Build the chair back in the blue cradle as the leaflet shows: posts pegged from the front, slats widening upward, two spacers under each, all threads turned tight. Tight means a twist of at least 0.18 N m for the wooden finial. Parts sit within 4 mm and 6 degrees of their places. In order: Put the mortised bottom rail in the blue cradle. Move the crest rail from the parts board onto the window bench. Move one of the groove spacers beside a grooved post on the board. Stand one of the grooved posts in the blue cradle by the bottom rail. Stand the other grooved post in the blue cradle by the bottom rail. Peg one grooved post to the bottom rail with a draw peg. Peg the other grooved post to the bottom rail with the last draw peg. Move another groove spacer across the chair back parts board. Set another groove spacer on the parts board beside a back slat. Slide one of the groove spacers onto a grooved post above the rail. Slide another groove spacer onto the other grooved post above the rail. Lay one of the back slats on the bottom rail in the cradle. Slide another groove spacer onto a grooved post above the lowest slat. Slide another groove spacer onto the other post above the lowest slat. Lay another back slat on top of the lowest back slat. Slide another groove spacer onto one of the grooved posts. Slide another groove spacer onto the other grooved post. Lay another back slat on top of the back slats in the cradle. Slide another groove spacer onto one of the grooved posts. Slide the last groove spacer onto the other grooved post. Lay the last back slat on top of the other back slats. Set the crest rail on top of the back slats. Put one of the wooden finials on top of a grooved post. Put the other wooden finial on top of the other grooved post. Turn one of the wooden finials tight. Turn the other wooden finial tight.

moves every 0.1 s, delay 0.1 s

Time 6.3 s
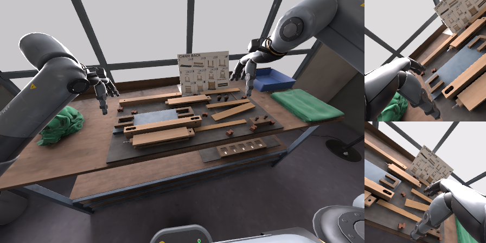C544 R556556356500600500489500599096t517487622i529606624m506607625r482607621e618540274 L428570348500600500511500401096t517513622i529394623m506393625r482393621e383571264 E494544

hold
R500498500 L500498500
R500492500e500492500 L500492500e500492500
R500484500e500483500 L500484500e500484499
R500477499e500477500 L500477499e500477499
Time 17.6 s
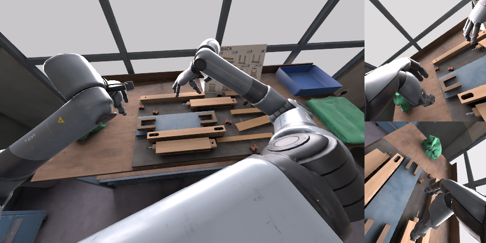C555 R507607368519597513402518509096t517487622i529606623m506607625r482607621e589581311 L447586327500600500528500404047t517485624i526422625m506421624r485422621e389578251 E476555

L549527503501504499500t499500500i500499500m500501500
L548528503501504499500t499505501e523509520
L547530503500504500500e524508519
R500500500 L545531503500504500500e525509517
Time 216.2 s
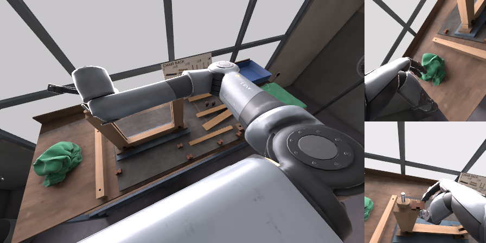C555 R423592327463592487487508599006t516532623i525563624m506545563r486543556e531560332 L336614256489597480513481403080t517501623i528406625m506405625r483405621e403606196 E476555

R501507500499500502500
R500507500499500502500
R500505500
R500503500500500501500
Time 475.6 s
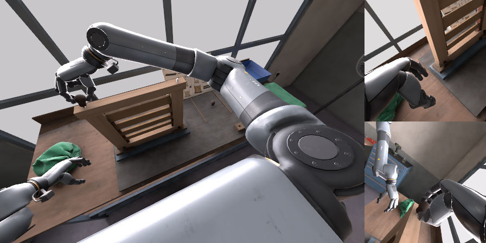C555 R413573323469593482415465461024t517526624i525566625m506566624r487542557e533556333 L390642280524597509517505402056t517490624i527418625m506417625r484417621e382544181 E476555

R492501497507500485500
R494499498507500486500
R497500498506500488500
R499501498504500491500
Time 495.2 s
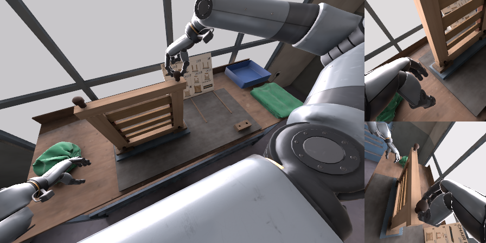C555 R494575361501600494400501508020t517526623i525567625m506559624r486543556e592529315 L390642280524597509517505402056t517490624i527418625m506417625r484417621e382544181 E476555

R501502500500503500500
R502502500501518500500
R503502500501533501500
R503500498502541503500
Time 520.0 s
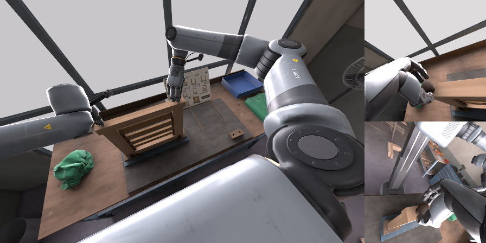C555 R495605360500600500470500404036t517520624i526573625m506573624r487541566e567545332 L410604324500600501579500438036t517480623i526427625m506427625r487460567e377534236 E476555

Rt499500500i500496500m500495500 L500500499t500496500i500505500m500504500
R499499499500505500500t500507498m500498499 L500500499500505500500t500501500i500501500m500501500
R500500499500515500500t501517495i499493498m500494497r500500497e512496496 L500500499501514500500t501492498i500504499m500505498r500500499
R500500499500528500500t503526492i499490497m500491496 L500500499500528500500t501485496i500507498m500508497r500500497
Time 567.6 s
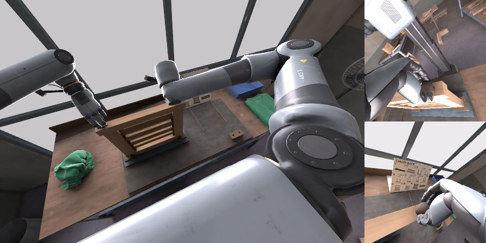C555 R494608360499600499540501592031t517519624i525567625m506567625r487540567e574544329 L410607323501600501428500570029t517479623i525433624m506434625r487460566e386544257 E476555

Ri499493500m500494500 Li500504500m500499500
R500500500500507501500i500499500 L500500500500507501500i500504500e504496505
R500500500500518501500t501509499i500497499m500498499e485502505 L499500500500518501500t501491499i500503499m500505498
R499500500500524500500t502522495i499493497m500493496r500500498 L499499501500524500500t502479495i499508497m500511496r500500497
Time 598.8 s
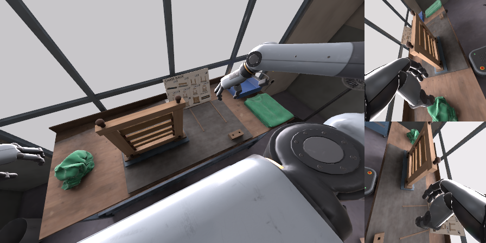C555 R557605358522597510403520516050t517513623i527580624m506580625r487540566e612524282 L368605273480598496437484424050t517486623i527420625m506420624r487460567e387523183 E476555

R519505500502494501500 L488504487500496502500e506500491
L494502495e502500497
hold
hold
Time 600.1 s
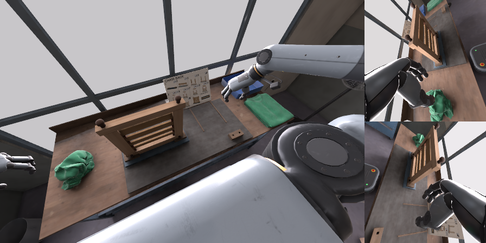C555 R564607358519597513402518510050t517513623i527580624m506580625r487540566e614525277 L363607268478597495442483421050t517486623i527420625m506420624r487460567e390522178 E476555

hold
hold
hold
hold
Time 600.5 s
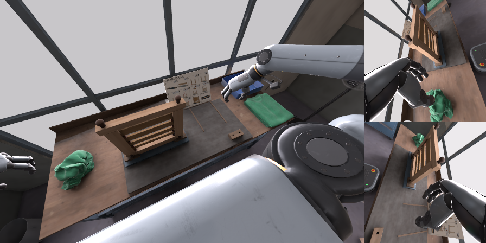C555 R564607358519597513402518510050t517513623i527580624m506580625r487540566e613525277 L363607268478597495442483421050t517486623i527420625m506420624r487460567e390522178 E476555

done
